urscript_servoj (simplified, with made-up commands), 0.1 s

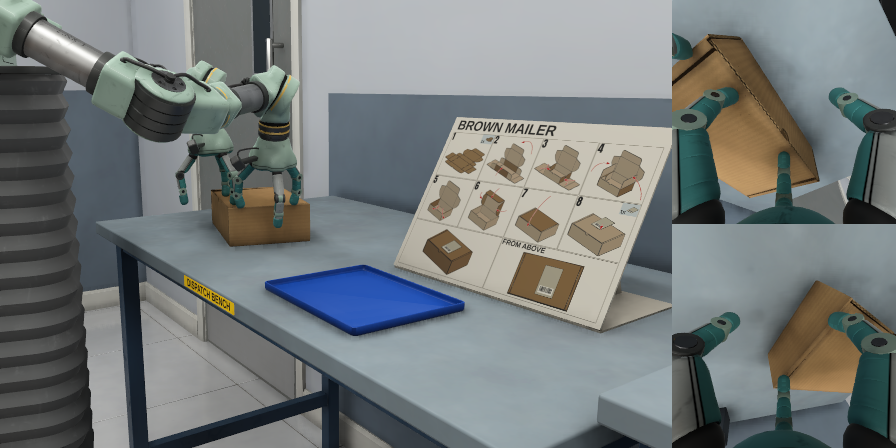R joints 56 20 -57 73 98 -105 -14, 568 -87 885, 0 27 -96, 1 96 27, 109, tips 0 -62 147, 54 31 146, -54 31 146. L joints 63 20 -79 96 100 -114 110, 477 55 891, 4 0 -100, -100 1 -4, 112, tips 0 63 147, 55 -32 147, -55 -32 147. Torso joints 454. Base. Camera 263 -1420 1125, 31 93 -20, 95 -32 0
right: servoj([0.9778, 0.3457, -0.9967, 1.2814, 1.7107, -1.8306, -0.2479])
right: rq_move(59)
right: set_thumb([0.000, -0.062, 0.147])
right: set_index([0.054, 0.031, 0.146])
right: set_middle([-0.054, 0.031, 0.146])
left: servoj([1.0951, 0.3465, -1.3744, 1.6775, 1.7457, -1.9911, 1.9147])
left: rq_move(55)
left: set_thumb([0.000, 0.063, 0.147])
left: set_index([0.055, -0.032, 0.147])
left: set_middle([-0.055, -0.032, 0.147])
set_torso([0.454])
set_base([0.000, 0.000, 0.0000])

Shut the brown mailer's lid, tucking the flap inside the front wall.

right: servoj([0.9717, 0.3284, -1.0146, 1.2556, 1.6857, -1.8336, -0.2526])
right: rq_move(86)
right: set_thumb([0.000, -0.062, 0.146])
right: set_index([0.047, 0.024, 0.147])
right: set_middle([-0.049, 0.030, 0.148])
left: servoj([1.0839, 0.3401, -1.3723, 1.6546, 1.7343, -1.9827, 1.8944])
left: set_thumb([0.000, 0.064, 0.147])
left: set_index([0.056, -0.032, 0.147])
left: set_middle([-0.056, -0.032, 0.147])
set_base([0.000, 0.000, 0.0003])
